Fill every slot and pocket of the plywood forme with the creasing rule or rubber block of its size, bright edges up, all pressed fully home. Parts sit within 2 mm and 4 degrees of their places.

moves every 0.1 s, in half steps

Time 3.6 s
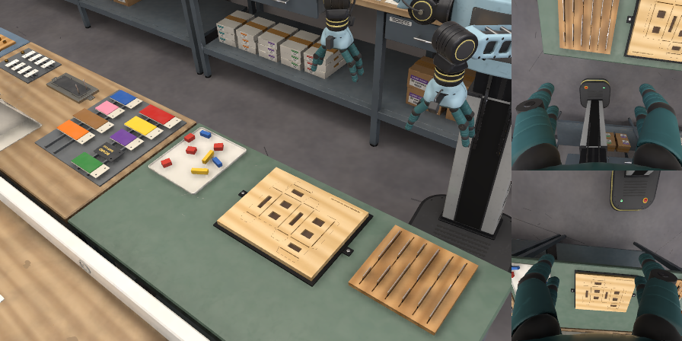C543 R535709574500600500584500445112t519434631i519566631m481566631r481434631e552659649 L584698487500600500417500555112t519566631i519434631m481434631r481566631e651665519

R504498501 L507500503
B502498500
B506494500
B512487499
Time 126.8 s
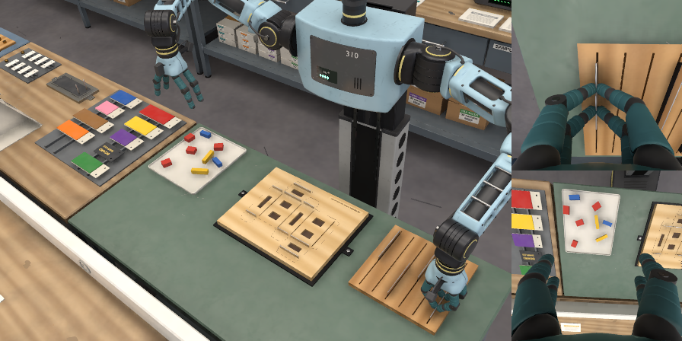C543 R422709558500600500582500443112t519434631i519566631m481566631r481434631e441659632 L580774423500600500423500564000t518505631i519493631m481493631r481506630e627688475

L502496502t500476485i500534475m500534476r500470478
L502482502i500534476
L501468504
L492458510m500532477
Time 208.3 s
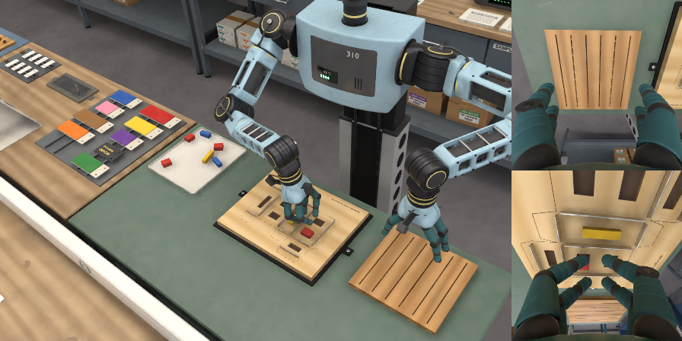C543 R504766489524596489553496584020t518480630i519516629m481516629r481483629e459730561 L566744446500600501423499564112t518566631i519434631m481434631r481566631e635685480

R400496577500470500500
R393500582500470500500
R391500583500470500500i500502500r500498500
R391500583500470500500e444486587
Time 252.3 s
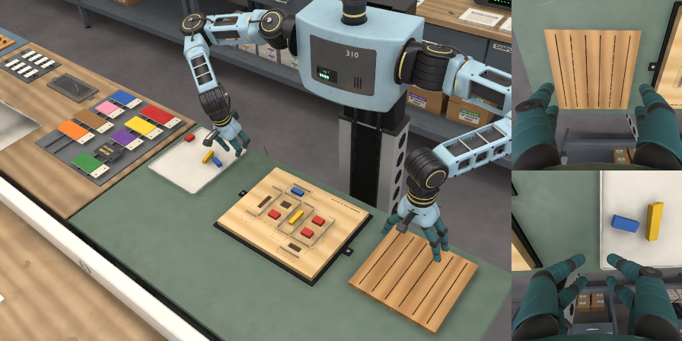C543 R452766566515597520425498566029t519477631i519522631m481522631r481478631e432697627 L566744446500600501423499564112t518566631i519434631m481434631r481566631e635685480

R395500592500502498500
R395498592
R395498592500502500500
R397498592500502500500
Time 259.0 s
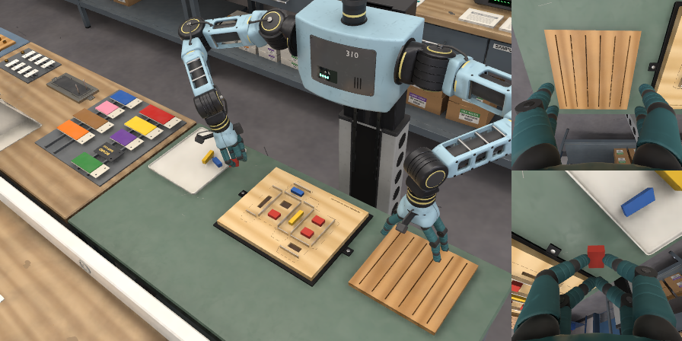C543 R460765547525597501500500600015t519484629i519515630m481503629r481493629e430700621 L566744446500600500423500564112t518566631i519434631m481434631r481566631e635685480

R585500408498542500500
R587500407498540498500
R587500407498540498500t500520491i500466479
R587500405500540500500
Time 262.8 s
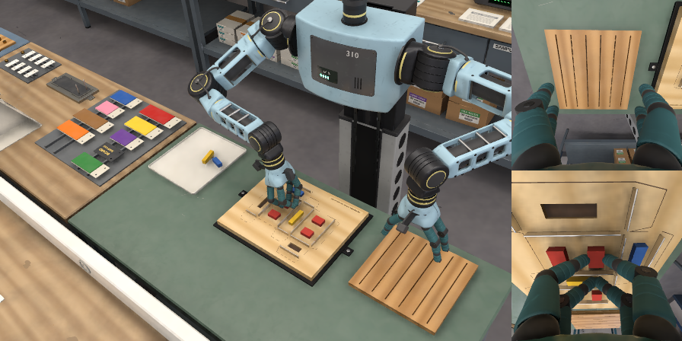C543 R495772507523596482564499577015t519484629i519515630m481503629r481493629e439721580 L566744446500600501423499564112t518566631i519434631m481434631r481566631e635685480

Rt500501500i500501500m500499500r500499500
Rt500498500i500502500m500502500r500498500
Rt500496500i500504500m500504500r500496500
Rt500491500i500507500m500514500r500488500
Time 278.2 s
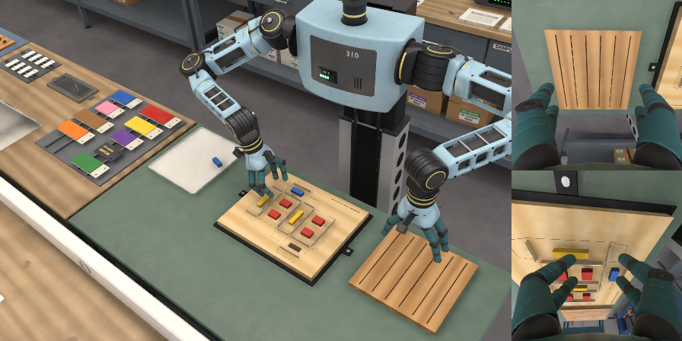C543 R483766522532594485553496585056t518464631i519537631m481536631r481464631e431714599 L566745445500600501423499564112t518566631i519434631m481434631r481566631e635685480

R433494571501444504500i500495500m500495500r500505500
R421498581501442504500m500495500r500505500
R414500588499442504500t500510498i500484497m500484497r500516497
R413500591499442506500t500504500i500493499m500494499r500506499
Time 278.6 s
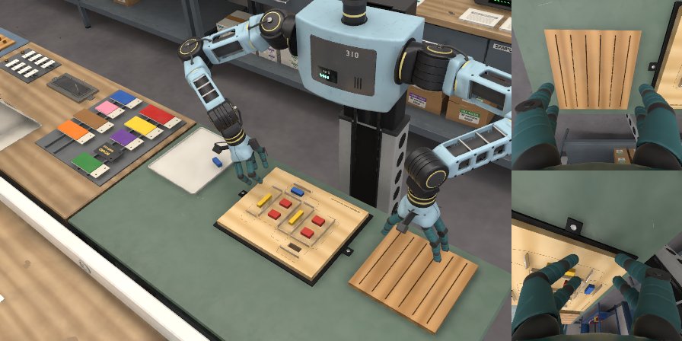C543 R470766535532595495521498598044t518470630i519530631m481529631r481471631e430707610 L566744446500600501423499564112t518566631i519434631m481434631r481566631e635685480

R415498590499442506500t500499500i500501500m500502500r500498500
R415498590499440506500t500495501
R415500590499440504500r500494501
R417500590499440504500
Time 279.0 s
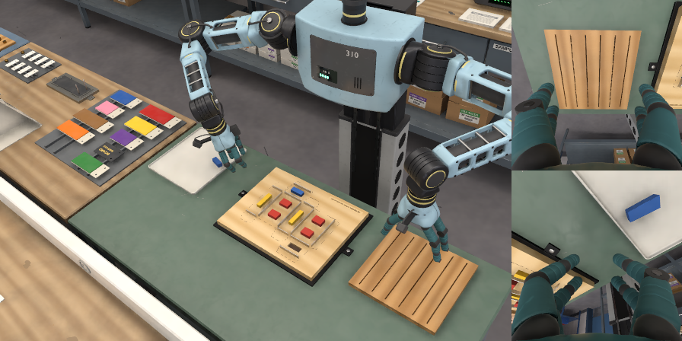C543 R455766551529596505485499599045t518469631i519530631m481530631r481470631e431699623 L566744446500600501423499564112t518566631i519434631m481434631r481566631e635685480

R425500580499442504500
R439500566497444505500
R458508548499450504500
R473516531498460502500
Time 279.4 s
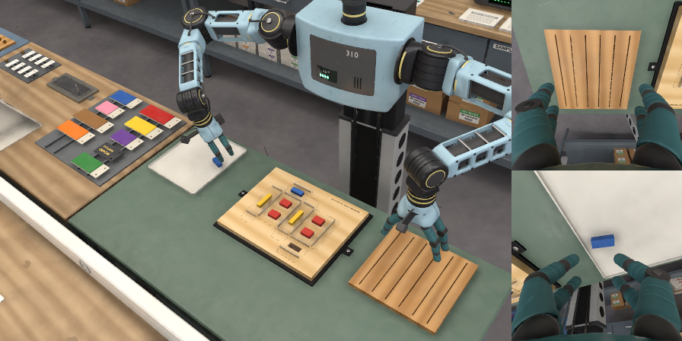C543 R443766563524596512453500588046t518469631i519531631m481531631r481469631e433694631 L566744446500600501423500564112t518566631i519434631m481434631r481566631e635685480

R487514517500476502500
R493508507
hold
hold
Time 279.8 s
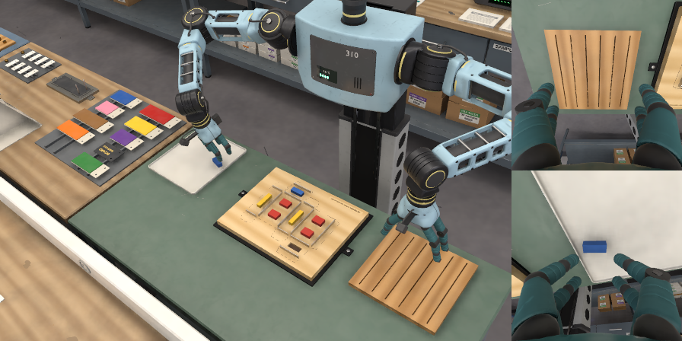C543 R441768565522597515444500583046t518469631i519531631m481531631r481469631e433694631 L566744446500600501423500564112t518566631i519434631m481434631r481566631e635685480

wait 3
R502500500
hold
hold
R502498502
hold
hold
R502514500
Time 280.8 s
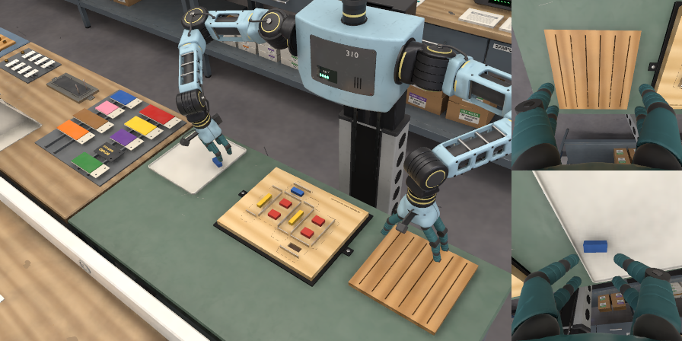C543 R441768565521597515444500583046t518469631i519531631m481531631r481469631e433694631 L566744446500600501423500564112t518566631i519434631m481434631r481566631e635685480

R502528500
R504536499
R502534500498498500500
R502522502
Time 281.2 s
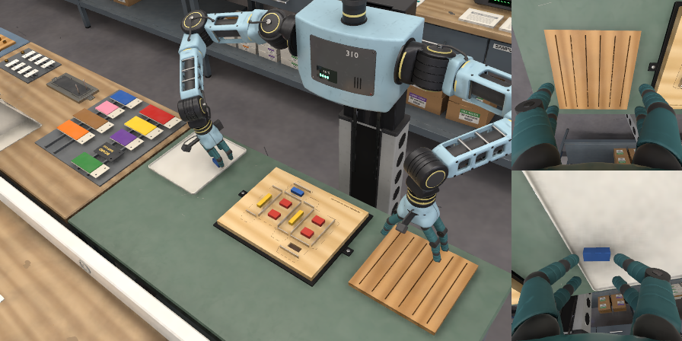C543 R441774565522597515444500583046t518469631i519531631m481531631r481469631e432696629 L566744446500600501423500564112t518566631i519434631m481434631r481566631e635685480

hold
hold
R500500502
hold
Rt500512500i500488500m500488500r500512500
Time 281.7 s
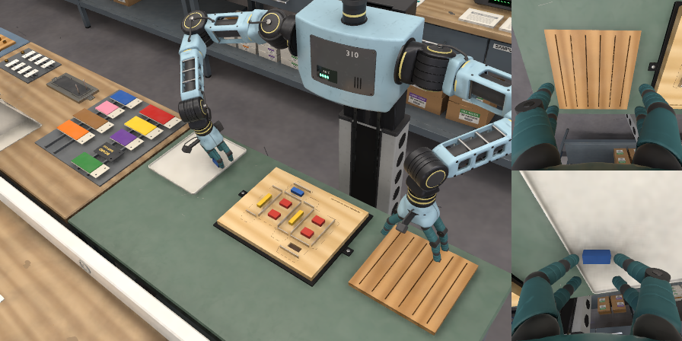C543 R441775565521597514443500582046t518469631i519531631m481531631r481469631e432697629 L566744446500600501423500564112t518566631i519434631m481434631r481566631e635685480

hold
Rt500512500i500488500m500488500r500512500
Rt500499500i500500499m500488500r500512500
Rt500509497i500485495m500489496r500511496
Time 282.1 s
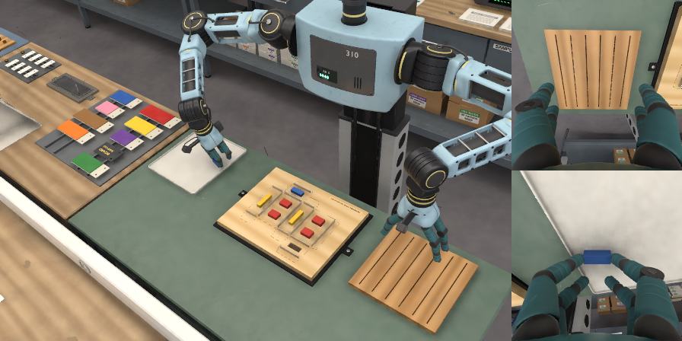C543 R441775564521597514443500582034t518476632i519526632m481518631r481482631e432697629 L566744446500600501423500564112t518566631i519434631m481434631r481566631e635685480

Rt500518493i500471488m500479490r500521490
Rt500526489i500461481m500473483r500527483
Rm500479486r500521486
Rt500526489i500460480m500482489r500518489
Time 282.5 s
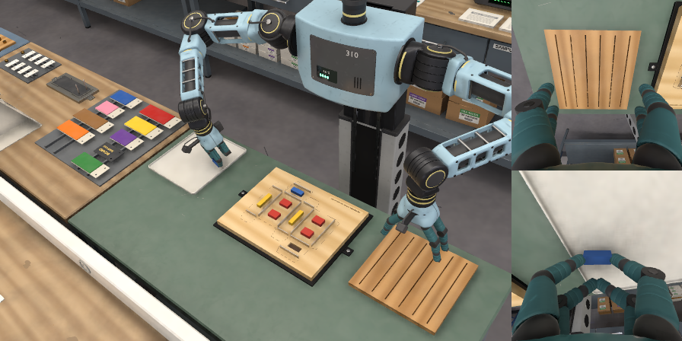C543 R441775565521597514443500582031t518478630i519525631m481505625r481495625e433697629 L566744446500600501423500564112t518566631i519434631m481434631r481566631e635685480

hold
R502490502
R502476502
R506462497
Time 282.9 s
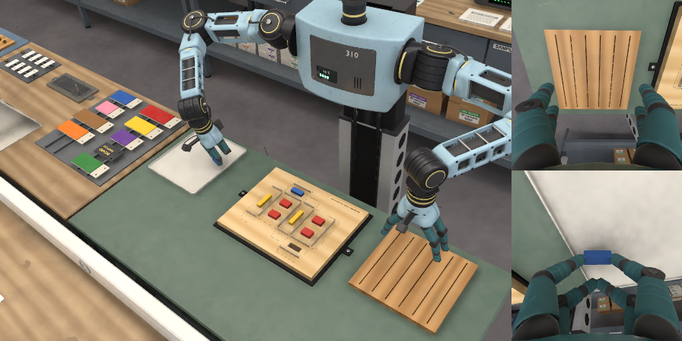C543 R442773565521597514443500582031t518478630i519525631m481505625r481495625e433696629 L566744446500600501423500564112t518566631i519434631m481434631r481566631e635685480

R510458486500498500500
R523458468500496500500
R537464445500494500500e483520452
R553474421500492500500
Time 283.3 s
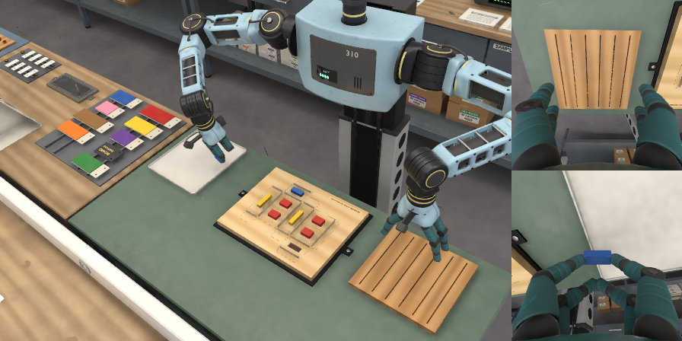C543 R446766558521597515441500581031t518478630i519525631m481505625r481495625e431697626 L566744446500600500423500564112t518566631i519434631m481434631r481566631e635685480

R564486401502490500500
R572494390500490500500
R575498387500490500500
R577498387498492500500
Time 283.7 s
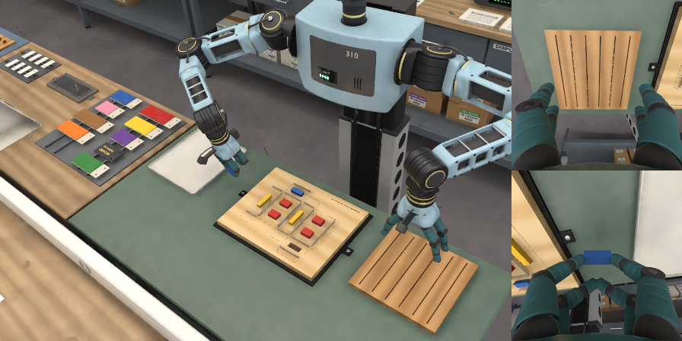C543 R458765538520597517436499577031t518478630i519525631m481505625r481495625e429706606 L566744446500600500423500564112t518566631i519434631m481434631r481566631e635685480

R577500387498492500500
R577500387498492500500
R577500385498490500500
R577500385498490500500
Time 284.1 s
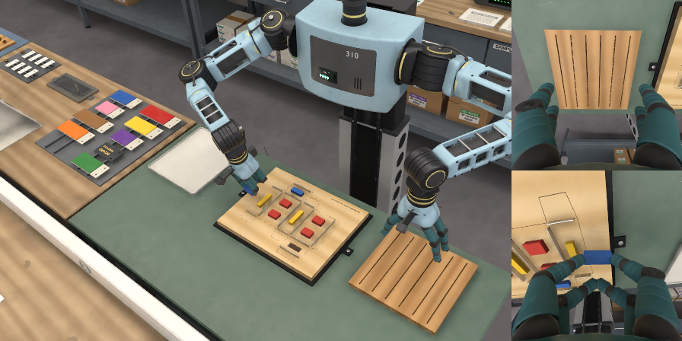C543 R471765518519596519432499574031t518478630i519525631m481505625r481495625e433712583 L566744446500600500423500564112t518566631i519434631m481434631r481566631e635685480

R577498385498490500500
R575500387496492501500
R575498387496492501500
R575500387496492501500
